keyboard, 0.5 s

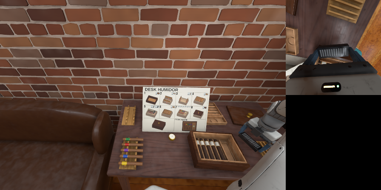R 567 586 336, 0 100 0, 32 0 -95, 99. Base. Camera 707, 0 64 77, 100 0 0

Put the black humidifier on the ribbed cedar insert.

> a76 f4 s12 e19 x11
